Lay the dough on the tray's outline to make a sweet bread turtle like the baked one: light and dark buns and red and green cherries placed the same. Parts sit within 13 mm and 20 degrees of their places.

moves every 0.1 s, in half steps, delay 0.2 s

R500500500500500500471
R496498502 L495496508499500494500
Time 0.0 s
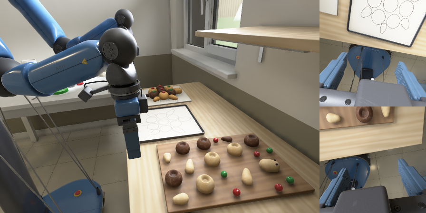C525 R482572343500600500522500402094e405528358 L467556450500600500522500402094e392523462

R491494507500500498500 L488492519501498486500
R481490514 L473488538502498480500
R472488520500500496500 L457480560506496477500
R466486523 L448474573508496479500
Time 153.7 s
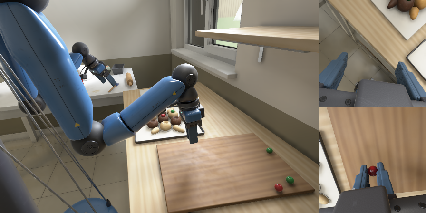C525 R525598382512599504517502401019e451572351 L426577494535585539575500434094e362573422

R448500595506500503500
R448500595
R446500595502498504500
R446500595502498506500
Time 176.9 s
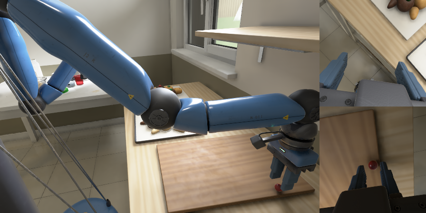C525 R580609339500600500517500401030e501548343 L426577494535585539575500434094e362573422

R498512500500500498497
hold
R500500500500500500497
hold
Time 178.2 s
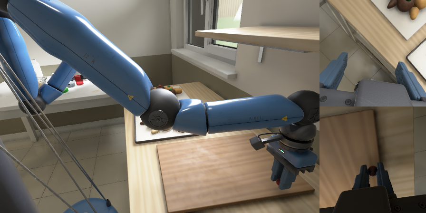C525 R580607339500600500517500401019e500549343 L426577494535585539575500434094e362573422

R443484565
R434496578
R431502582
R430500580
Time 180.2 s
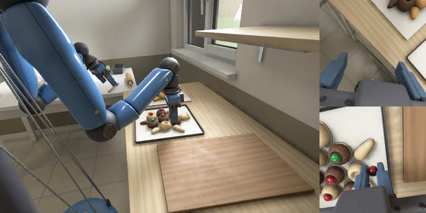C525 R509601423505600504516503401019e455569366 L426577494535585539575500434094e362573422

R485502517
R496500504
hold
hold
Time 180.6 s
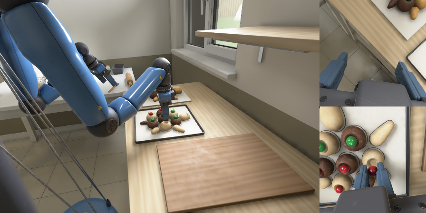C525 R503602430503600503516502401019e455569368 L426577494535585539575500434094e362573422

R500520498496500502500
R498538498494500504500
R498532500496500504500
R500518500498500502506
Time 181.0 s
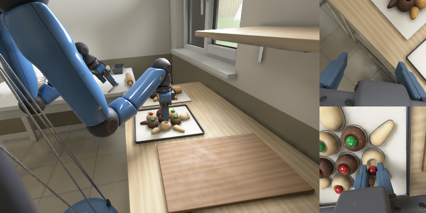C525 R503604429502600502516502401019e455569368 L426577494535585539575500434094e362573422

hold
hold
hold
hold
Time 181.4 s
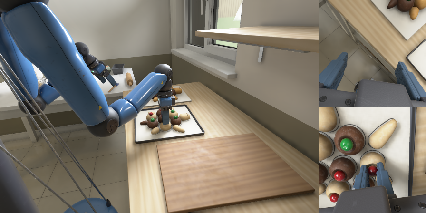C525 R503608429500600500516500401019e455569368 L426577494535585539575500434094e362573422

hold
hold
hold
R500492502517500485500
R500478502532498473540
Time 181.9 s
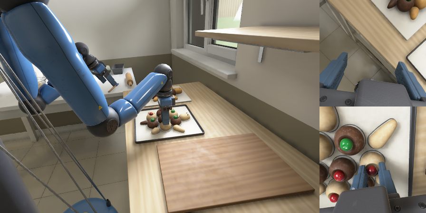C525 R503609429500600500516500401025e455569368 L426577494535585539575500434094e362573422

R496458498526494480540
R488444497515488489540
R473438494505476490540
R459436491501462488540
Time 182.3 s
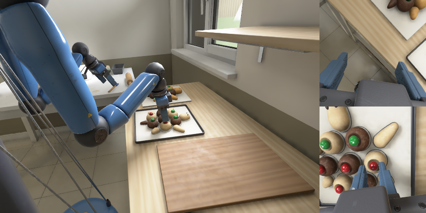C525 R502602429513598517520514403025e449571360 L425577494535585539575500434094e362573422

R449436488501452488540
R445440487501450486534
R445450485501450486500
R447464486501452486500
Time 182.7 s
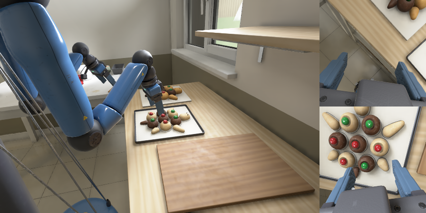C525 R491586427517595525554512417088e444572356 L426577494535585539575500434094e362573422

R461482491499464490500
R475494494498478494500
R488500497498490498500
hold
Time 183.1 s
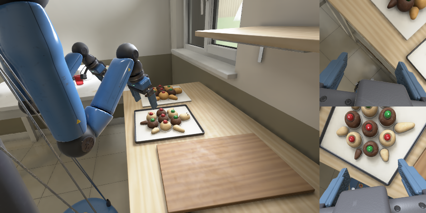C525 R483581425517594529575507434094e441573352 L425577494535585539575500434094e362573422

hold
hold
hold
hold
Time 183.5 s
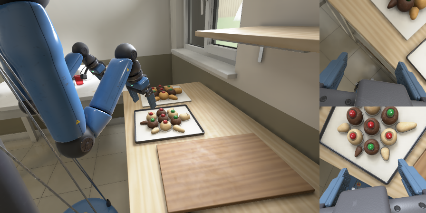C525 R482581424517594529576506436094e441573351 L426577494535585539575500434094e362573422

hold
hold
hold
hold
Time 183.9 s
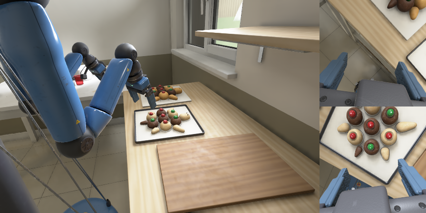C525 R482581424516594529576506436094e441573351 L426577494535585539575500434094e362573422

done
